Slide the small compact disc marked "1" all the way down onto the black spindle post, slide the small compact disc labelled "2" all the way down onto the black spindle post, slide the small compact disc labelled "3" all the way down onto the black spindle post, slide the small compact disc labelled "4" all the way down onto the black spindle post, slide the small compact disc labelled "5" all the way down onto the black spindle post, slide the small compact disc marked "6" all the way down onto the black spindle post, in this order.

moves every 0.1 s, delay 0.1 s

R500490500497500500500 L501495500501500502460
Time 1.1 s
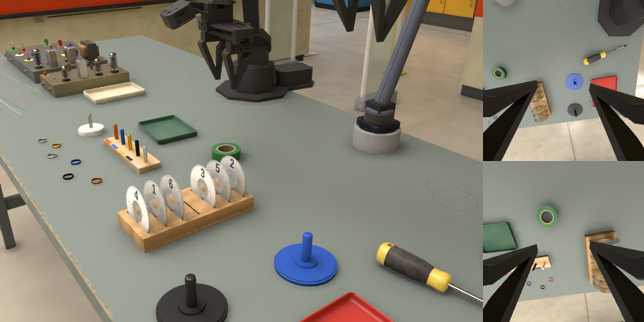C527 R492567469500600502546501411066 L541534415501600499545499411066

R495488501497501500500 L495497501502502502460
R487486502497503501500 L487500502503506502460
R472485505496506501500 L474506502505512504461
R458486508496510501500 L460512502507518505500
R448486511496512501500 L447518502509523507500
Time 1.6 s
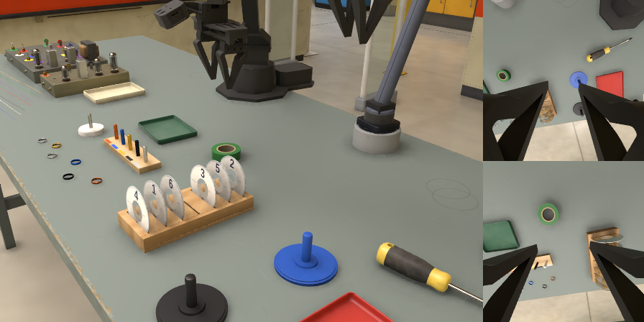C527 R489567470501600502543501410066 L537536416501600502536502407034

R445484514496513501500 L436524502510528509500
R452483513496511501500 L430528500510530512500
R464482511496509501500 L427530498510531514500
R476482508 L426531495509531516500
R486482505496503501500 L427531494508531518500
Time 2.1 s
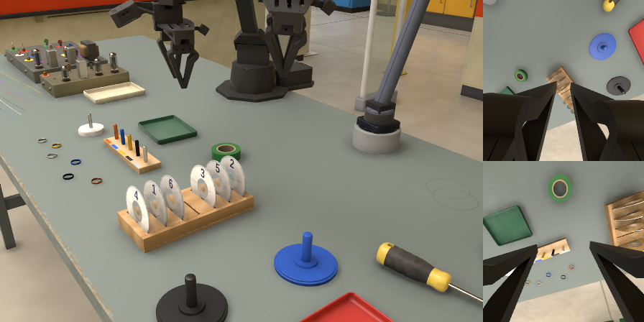C527 R469568474501600502528502404066 L512549416493599516493515401017

R492482503 L428532494507531520500
R496482502496501501500 L429533496506531521500
L430534497505530522500
R499482501 L431535498503530524500
L437534498502526523500
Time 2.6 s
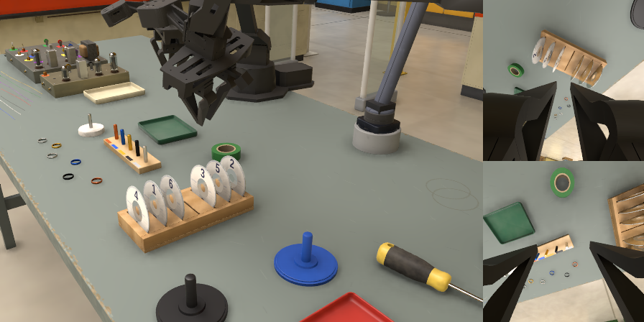C527 R467568475501600502526502404066 L484566414480593530445515418017

L447532499501521521500
L461528499501515515500
L476524499501509510500
L487516499
R499482501 L493508500
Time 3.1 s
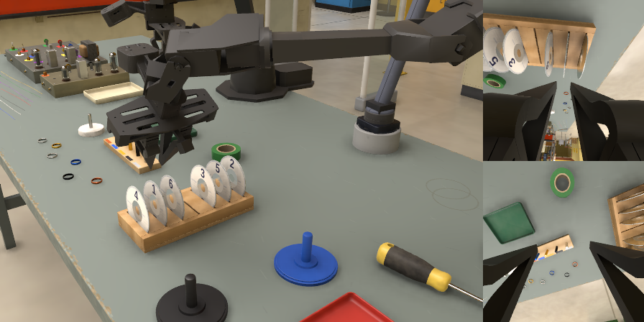C527 R467568475501600502526502404066 L468582414471588537424502436017

L497504500
L498501500500500501500
hold
hold
hold
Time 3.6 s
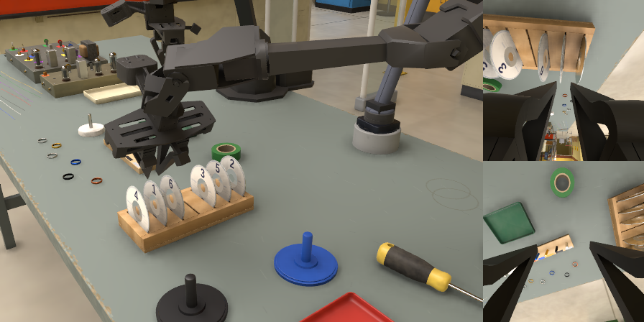C527 R467568475501600502526502403066 L467586414470588537423501436017

hold
L498501504501501502500
L498509508502502503500
L497517507
L497520504
L498515502501500501500
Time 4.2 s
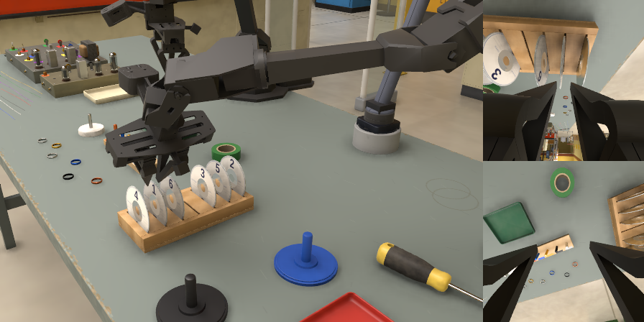C527 R467568475501600502526501403066 L466590415470587539422501438017

L498509500501499501483
hold
L498498500
hold
L498492499
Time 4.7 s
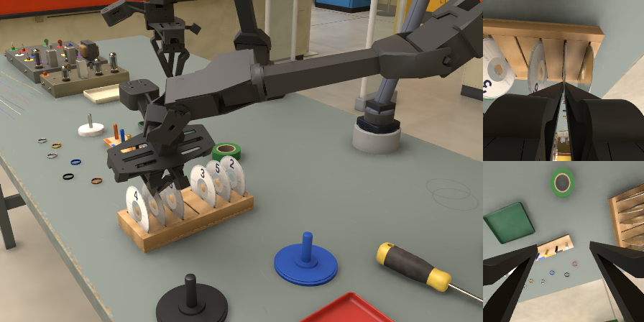C527 R467568475501600502526501403066 L466595415470587539422501437001

L498476497500500503500
L499456494500500505500
L505440486500499505500
L511426478499499506500
L516424464496497511500
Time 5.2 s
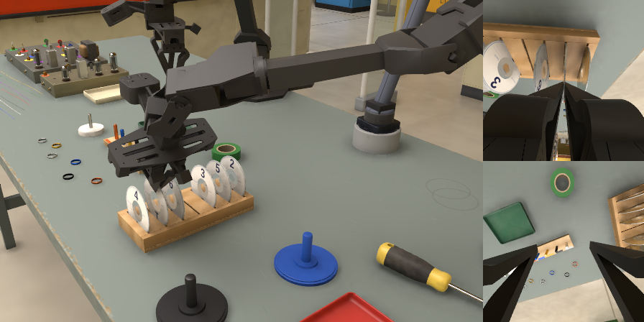C527 R467568475501600502526501403066 L468590413471588539422502437000

L519436452491495515500
L518459443485494521500
L516479440480493527500
L517493443476495530500
L519498447473497531500
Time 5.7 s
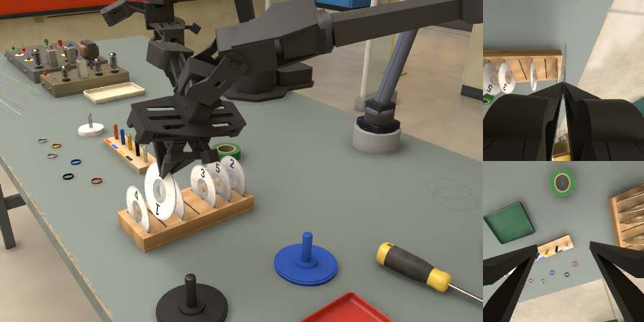C527 R467568476501600502526501403066 L475577393451584522428475435000

L519498452472500530500
L517498457472502530500
L513501464472506529500
L509504471473508528500
L506502480474511528500
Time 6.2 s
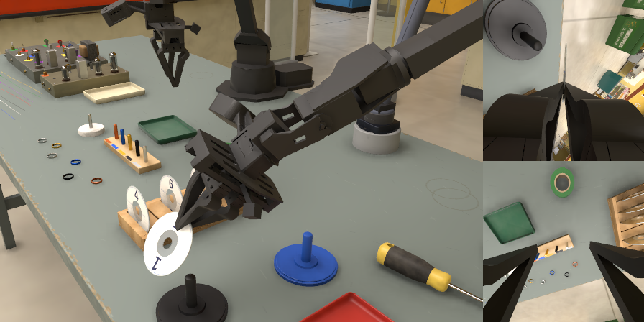C527 R467568476501600502526501403066 L481584375423563495445429455000

L504499488475512528500
L507503496477514527500
L511507505480515524500
L513511509487512517500
L513514508493508508500
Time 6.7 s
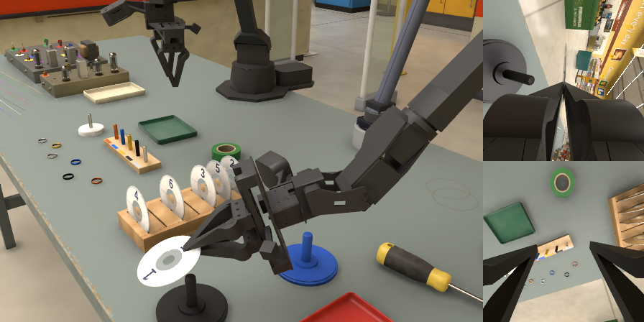C527 R467568476501600502526501403066 L484587372405530496470405490000

L510513505
L506509502499501500500
L504504500
L502501499500500500500
hold
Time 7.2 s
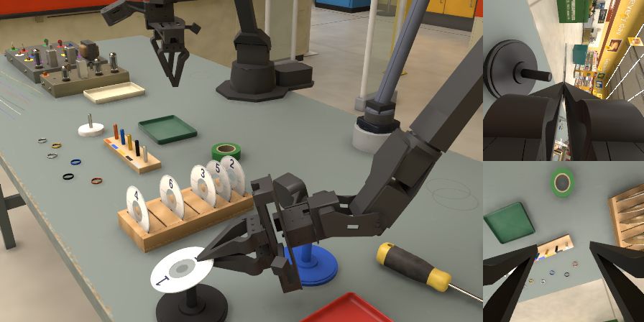C527 R467568476501600502526501403066 L488592374404527499473404495000

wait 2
L503503503500501499500
L505507507501501498500
L504507507
L501505506
L501504502500500499500
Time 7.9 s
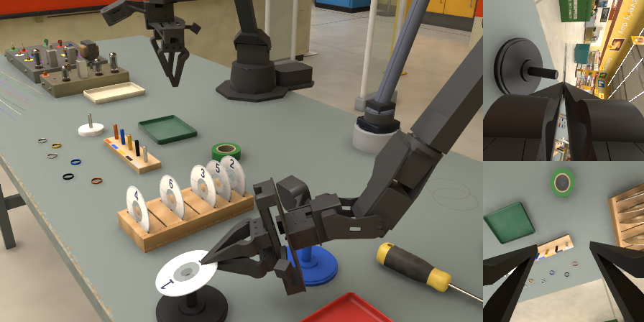C527 R467568476501600502526501403066 L489594375404529500471404496000

L503505500500500499500
L504505499500500499500
L504506498501500499500
hold
hold
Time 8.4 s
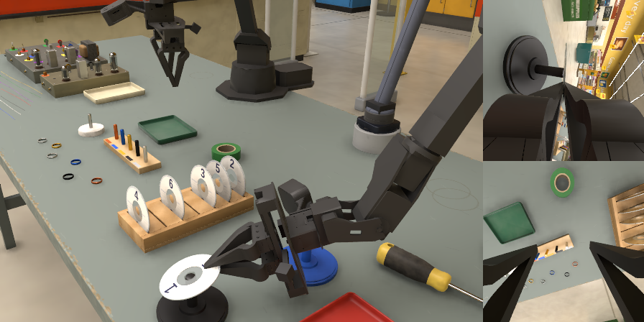C527 R467568476501600502526501403066 L490597376405531501469405496000

L501500499500499500500
hold
hold
hold
L501499499501500500514
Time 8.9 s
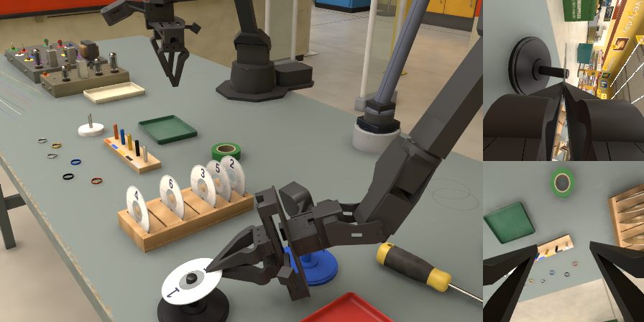C527 R467568476501600502526501403066 L490597376405532500468405496000

hold
hold
hold
L499498499500499499500
L496495499500500495500
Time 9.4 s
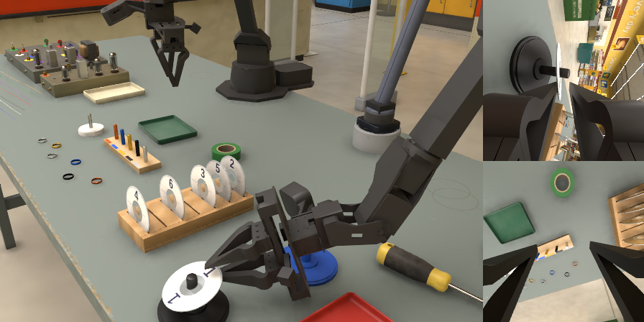C527 R467568476501600502526501403066 L490598376405532501468405495014

L494492500500500490500
L493491500499500484500
L497490500498499480500
L510492503498499483500
L520487507500499488503
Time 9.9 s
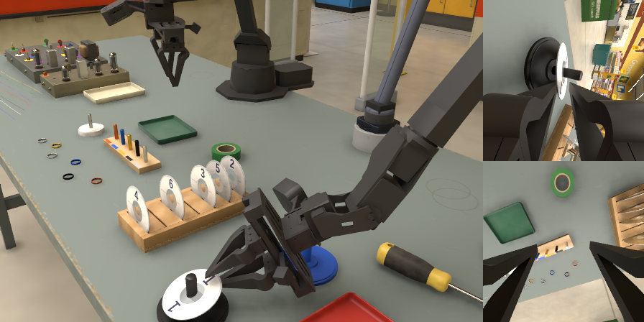C527 R467568476501600502526501403066 L491602375414551500449414495014

L516466510503497495500
L508450515508492497500
L500447527516487494500
L495454541523483489500
L493466559529483484500
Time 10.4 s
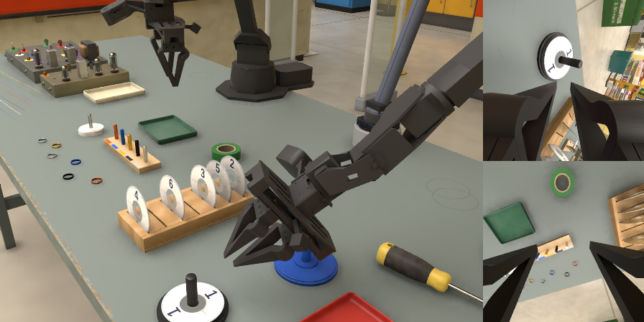C527 R467568476501600502526501403066 L497596378423563497437423488017

L493475569531484481500
L492476577530488480500
L492478582530491480500
L493478583528495480500
L494478582526497482500
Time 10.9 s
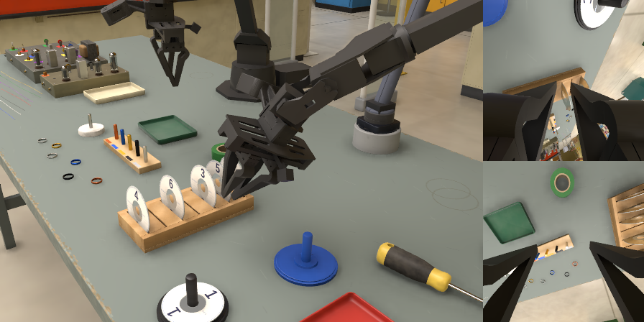C527 R467567476501600502526501403066 L496587405445582512427459445017

L497480575522499483500
L499485566519501486500
L499492551514502490500
L499498535509502494500
L499503519505501497500
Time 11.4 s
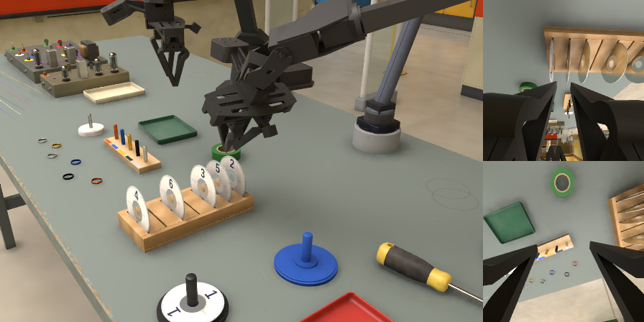C527 R467567476501600502526501403066 L496583431465587534422493437017

L501505509503500499500
L500502504
L500501503
hold
hold
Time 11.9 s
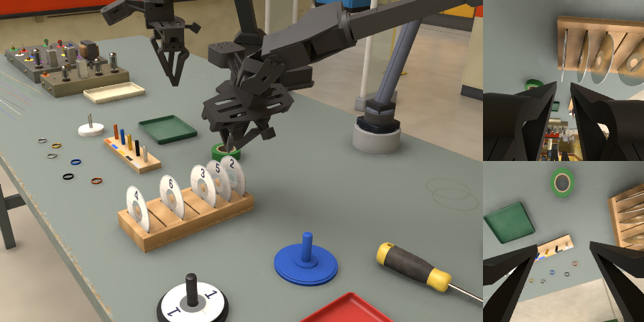C527 R467567476501600502526501403066 L497586438469587539422501438017

hold
hold
L500504502500500500500
L500511502
L500517501
L499518499
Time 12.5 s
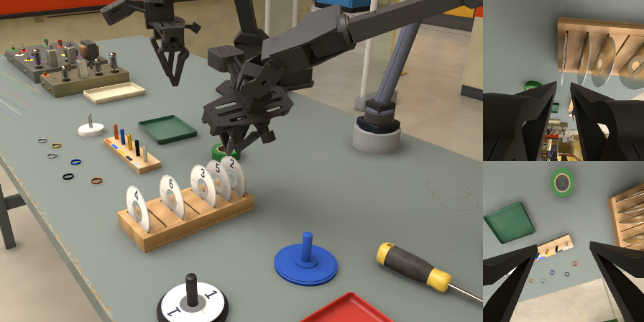C527 R467567476501600502526501403066 L497588437470587539422501437017

L498514499
L498509499501499501483
hold
hold
hold
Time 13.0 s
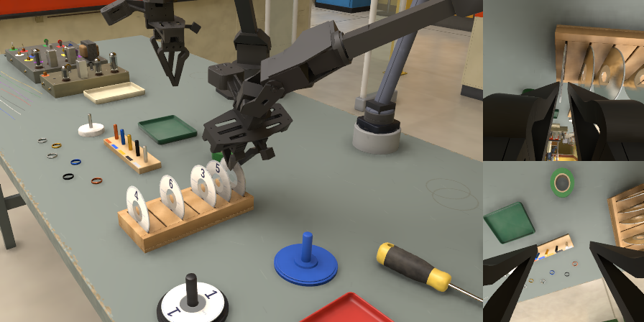C527 R467567476501600502526501403066 L497595437470587539422501438006

L498494499
L497480498501500502500
L498463496502500504500
L505447488501499504500
L511433480
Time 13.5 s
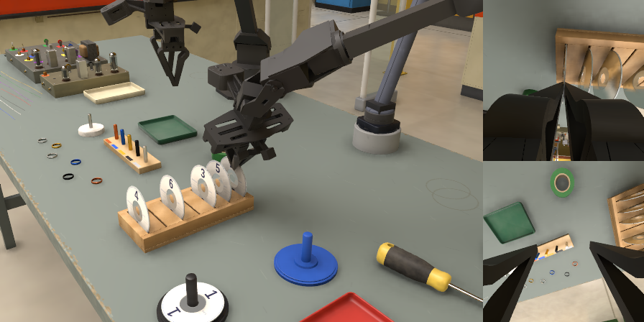C527 R467567476501600502526501403066 L498593436471588539422502438000

L516428469500499506500
L516435458498499508500
L504457444492496515500
L488479435487495523500
L477498428481494529500
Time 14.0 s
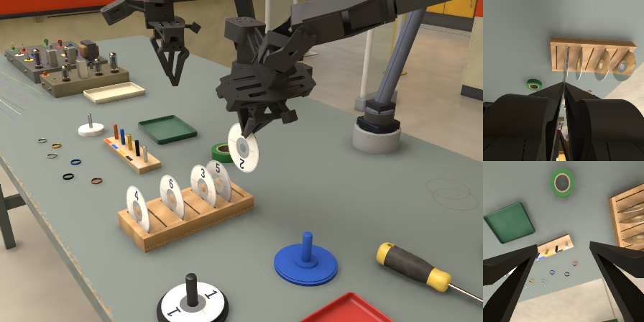C527 R467567476501600502526501403066 L502574422463586535423492436000

L473506424478495532500
L475510423475497532500
L477512426472500532500
L480510433470503532500
L483509444470507531500
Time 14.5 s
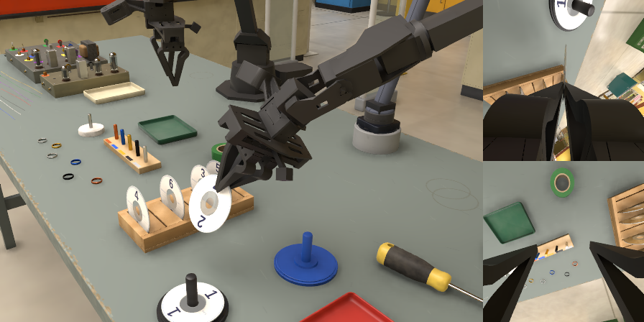C527 R467567476501600502526501403066 L492581392429570506439443445000

L485510457470510529500
L488509469471512528500
L493510479473513527500
L499512488477514524500
L504515495484511516500
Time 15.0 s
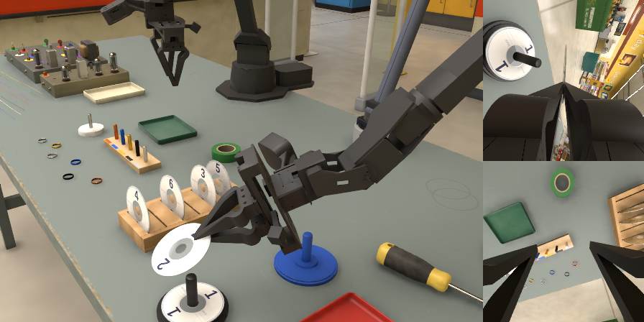C527 R467567476501600502526501403066 L486586376407537496464408483000

L508517499491507508500
L507514501496504502500
L505510502499502500500
L503505500
L502502500500500500500
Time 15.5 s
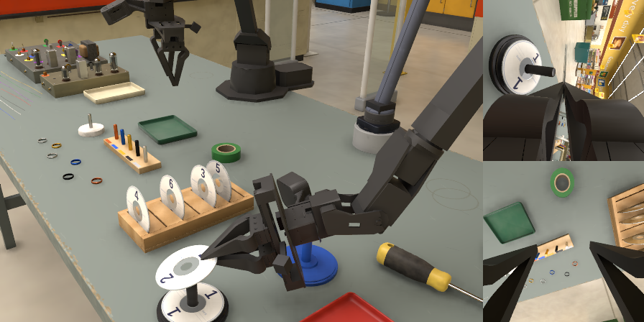C527 R467567476501600502526501403066 L489593376404529501471405496000

hold
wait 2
L501499497500499500500
L501501495
L500501495
L499501495
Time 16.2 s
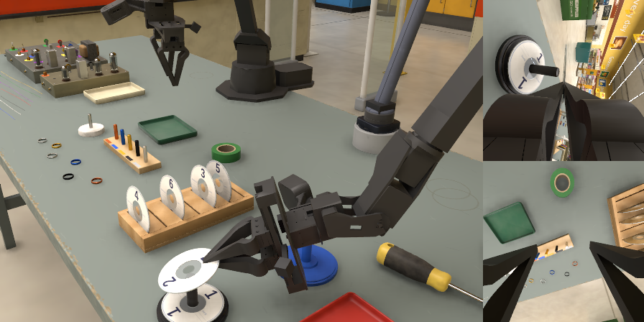C527 R467567476501600501526501403066 L489594376405530501470405496000

L500502498501499500500
L502504499501499499500
L503505500
L503505500501500499500
L502503500
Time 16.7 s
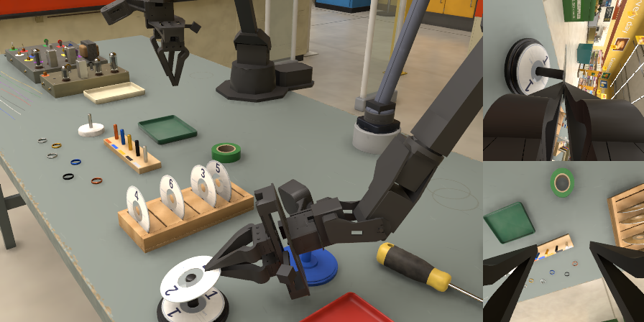C527 R467567476501600501526501403066 L490597375405532500468405495000

hold
hold
L501500500500500500514
L500499500500500499500
L497495500500499495500
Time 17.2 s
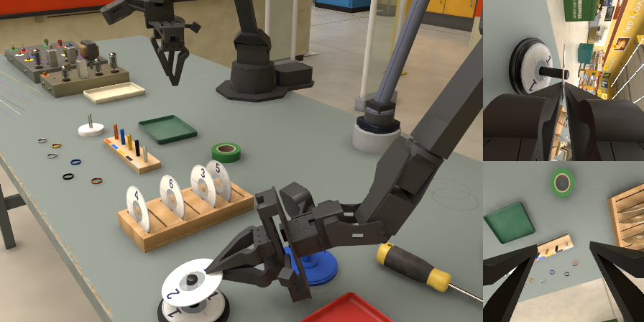C527 R467567476501600501526501403066 L490597375405532501468405496003

L494492500500499490500
L493491500500499484500
L496490500500499481500
L510492502499499483500
L520488505499499489503
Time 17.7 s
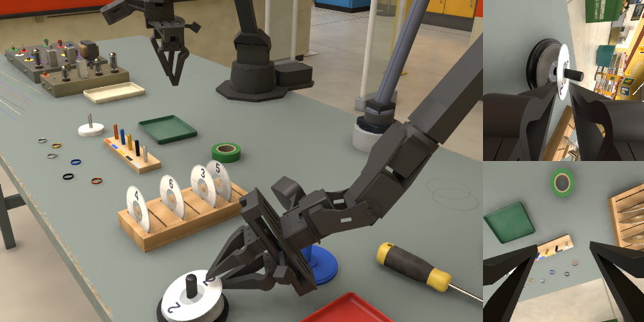C527 R467567476501600501526501403066 L491602375416554499446416494014

L515468507501497495500
L505451509506493497500
L495448517514486494500
L487452528520482490500
L484465544526482484500
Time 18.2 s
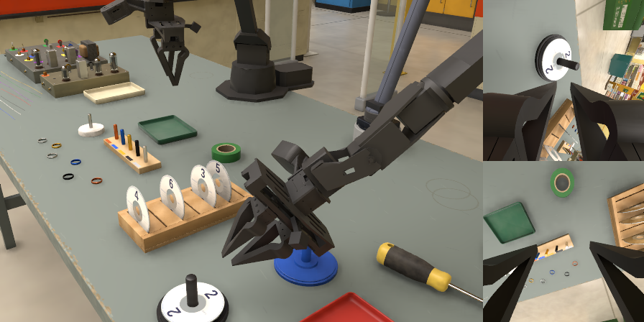C527 R467567476501600501526501403066 L496593378425566496436426480017

L482474556530483480500
L479477567532486479500
L477480575532489479500
L477478579530494480500
L479476580528497482500
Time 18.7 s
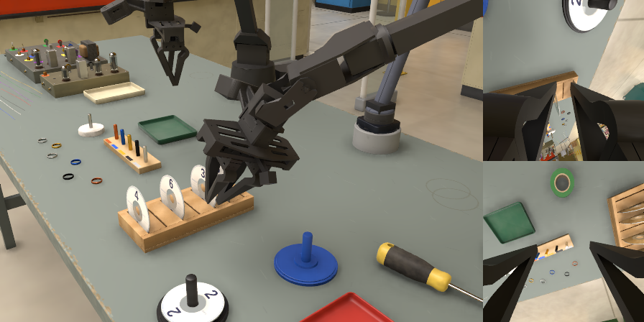C527 R467567476501600501526501403066 L490586401448585512427463443017

L483479573524500484500
L487484563520501487500
L492491547515502491500
L494498532510502495500
L497502518506501498500
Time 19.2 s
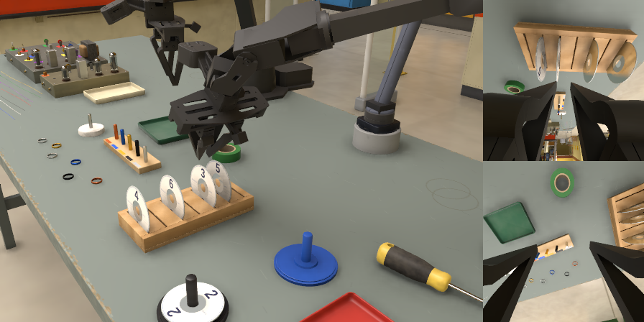C527 R467567476501600501526501403066 L486583425467588535423496437017

L498504508503501499500
L498501504
L498499502
hold
hold
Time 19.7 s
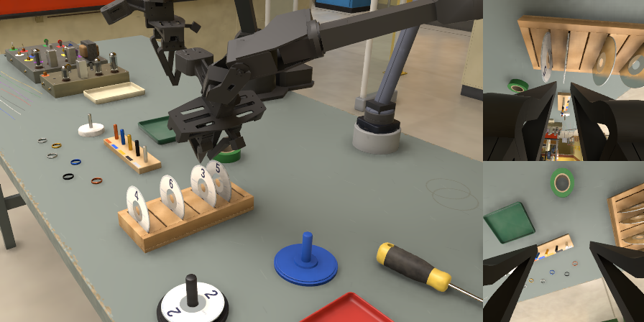C527 R467567476501600501526501403066 L486586429471587539422502438017

L497502501
L496510501500500503500
L496517500
L496519499500499502500
L497515500
L497509500501499501483
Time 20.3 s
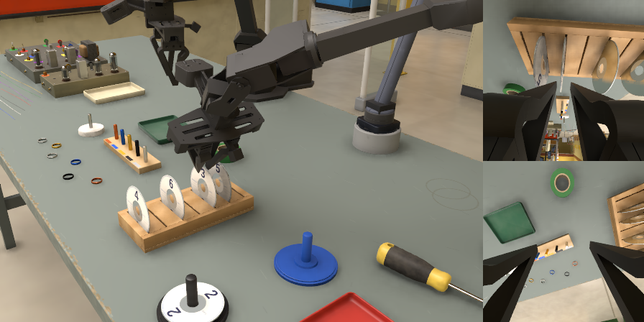C527 R467567476501600501526501403066 L485592429470587539422500438017

hold
hold
hold
L499494499
L498479498501500503500
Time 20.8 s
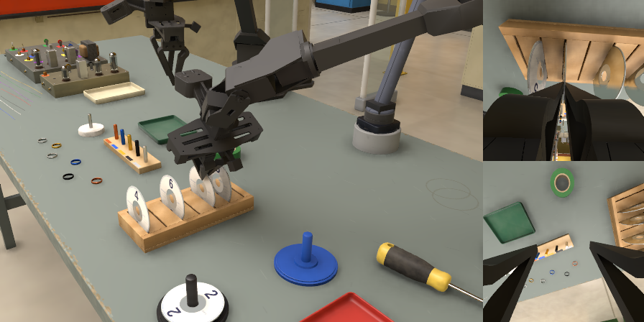C527 R467567476501600501526501403066 L484595429469587539422501437000

L499461495501499505500
L505446488501499504500
L511434479500499505500
L515434466498498508500
L514442453494497512500
L507463439488495518500
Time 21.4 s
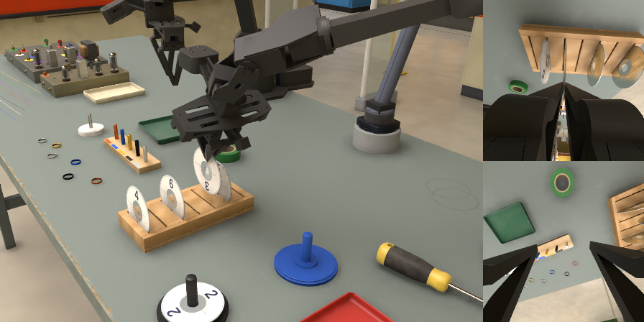C527 R467567476501600501526501403066 L488583424468587538422500437000

L497483430482494525500
L492497424477494530500
L492501424474496532500
L494499429472499533500
L496498437471502532500
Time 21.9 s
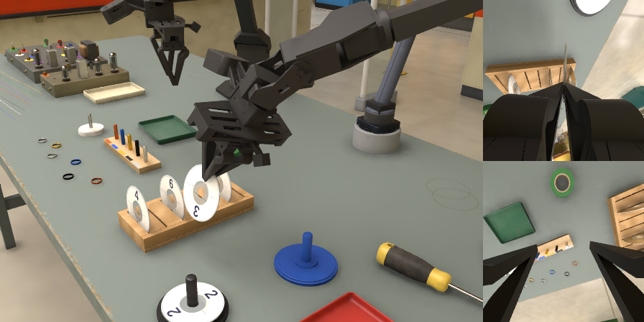C527 R467567476501600501526501403066 L488580397442580515432463437000

L496501449471506530500
L497504460472509528500
L497504473473512527500
L498507481474513526500
L502509492477514524500
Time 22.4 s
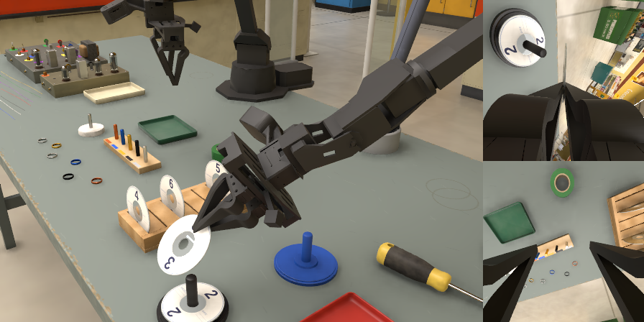C527 R467567476501600501526501403066 L486584376415553495452419466000

L506510500480515521500
L509513504487511514500
L510515504493507507500
L508513503498503502500
L505509501
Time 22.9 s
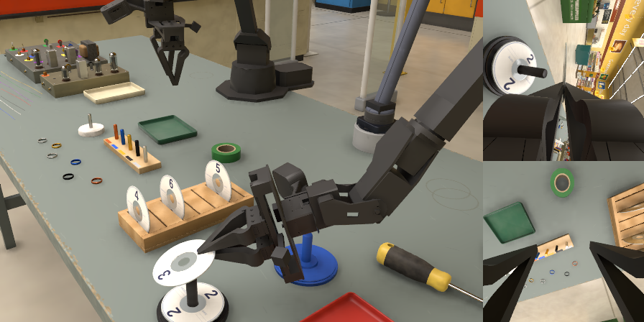C527 R467567476501600501526501403066 L488590375405530499470405495000

L503504500500500499500
L502501499500500500500
hold
hold
hold
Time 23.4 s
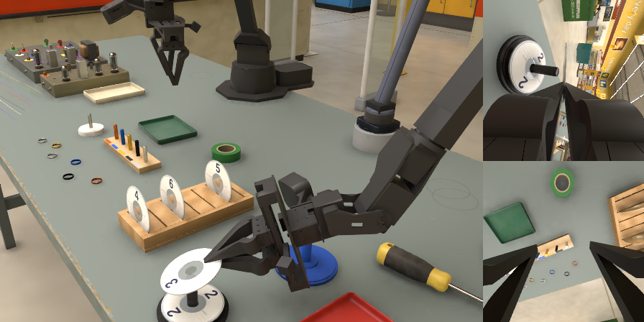C527 R467567476501600501526501403066 L490594376405531501469405495000

L496497499
L493496498500500502500
L492496498
L493496499500500502500
L498500499500500500500
L502504499500500499500
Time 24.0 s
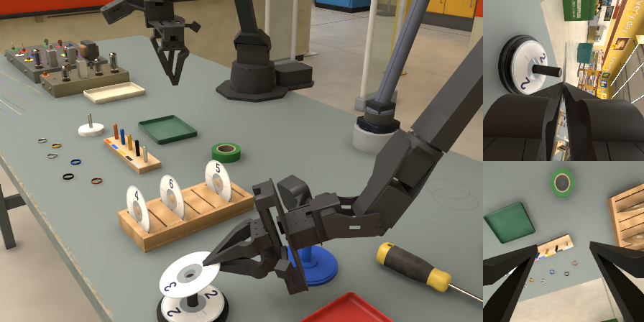C527 R467567476501600501526501403066 L489595376405532501468405495000

L503505499
L504506499500500498500
L503504499
hold
hold
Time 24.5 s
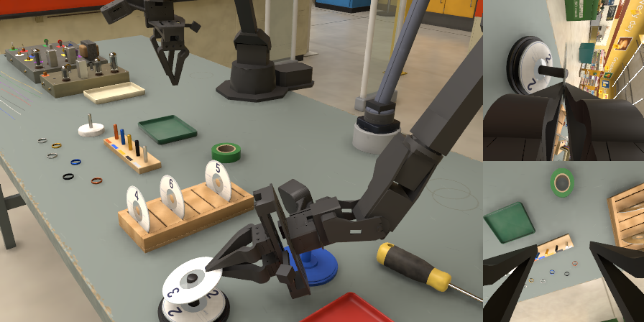C527 R467567476501600501526501403066 L490597376406534501466406496000

L501500499501500500514
L500498499
L497494499500499496500
L494492499500499490500
L494492500499498484500
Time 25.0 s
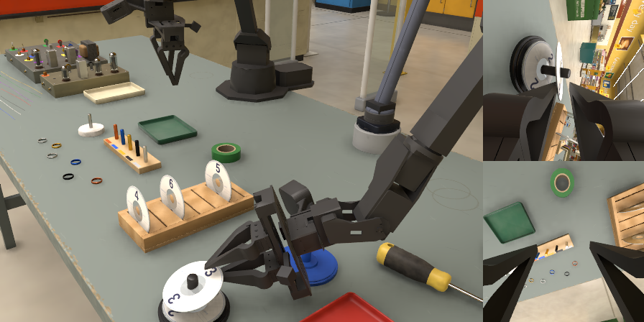C527 R467567476501600501526501403066 L491599376407536501464407495014

L498490501499499481500
L511490505499499484500
L520484507500499489503
L509465508502497495500
L494451508506492496500
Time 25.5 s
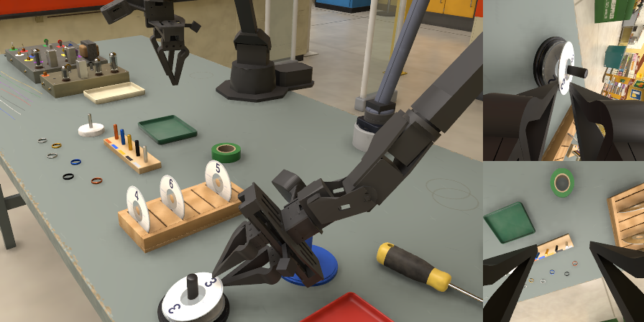C527 R467567476501600501526501403066 L494601376420560499441420495017

L477453513511487492500
L464460521516484488500
L459467535522483484500
L456473542527483481500
L453475549529485480500
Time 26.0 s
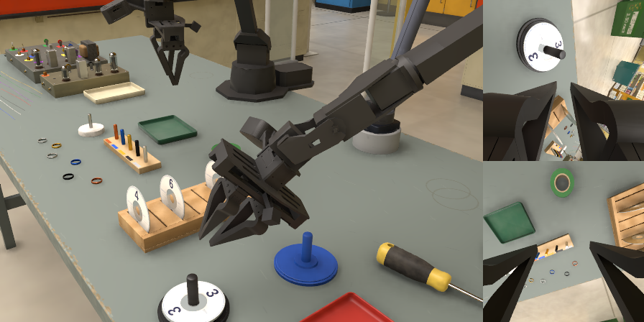C527 R467567476501600501526501403066 L488589382431573496431433471017

L451474550529488481500
L450475546528490483500
L452477541527493485500
L458481537525496486500
L466486535523499488500
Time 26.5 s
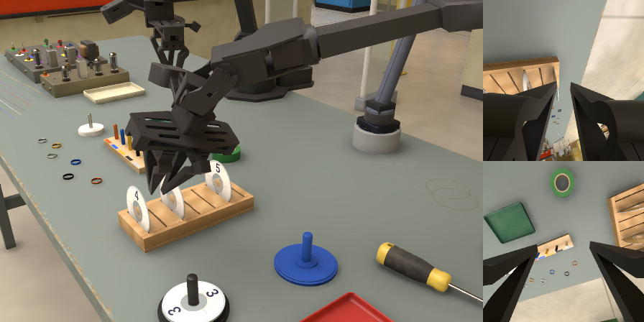C527 R467567476501600501526501403066 L469583400454587516426472439017

L477493527518501491500
L485499519513502494500
L492502510508502497500
L496503505
L497500501
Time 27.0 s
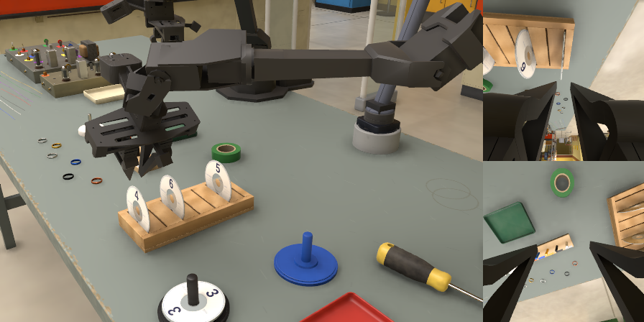C527 R467567476501600501526501403066 L461585410469588537423499436017

L497496500501500502500
L498496500501500501500
hold
hold
hold
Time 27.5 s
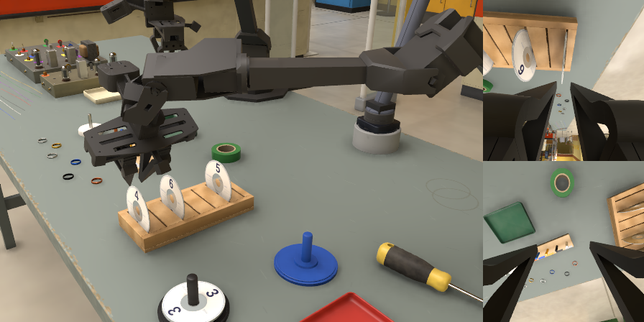C527 R467567476501600501526501403066 L461587411470587538423501437017

L498499500
L499507500502500501500
L499514500
L499516499
L498512499
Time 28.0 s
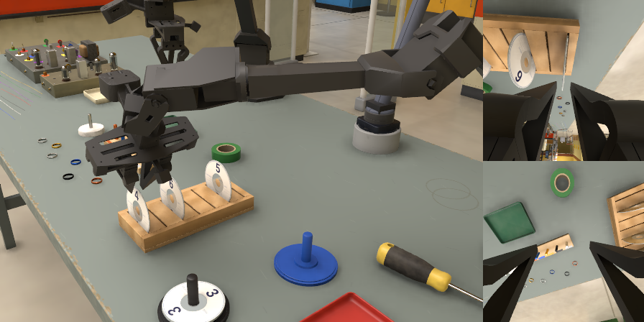C527 R467567476501600501526501403066 L461591411470587539422502437017

L498507499501499501483
hold
hold
hold
L499492501
